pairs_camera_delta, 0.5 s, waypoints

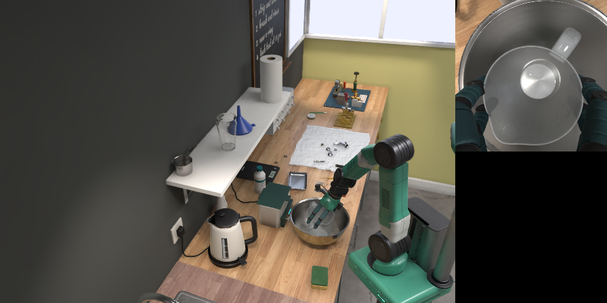R 412 292 1799, -25 74 63, 68 -32 66, 111, tips 19 -65 147, 18 62 148, -18 63 148, -18 -60 148. Camera 1390, -6 -83 -55

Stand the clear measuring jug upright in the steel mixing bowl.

position x=+1 y=+1 z=+1 rotation rx=+0.0 ry=+0.0 rz=+0.0 grip=+7 thumb thumb_x=+0 thumb_y=-4 thumb_z=+0 index index_x=+0 index_y=+4 index_z=+0 middle middle_x=+0 middle_y=+4 middle_z=+0 ring ring_x=+0 ring_y=-4 ring_z=+0
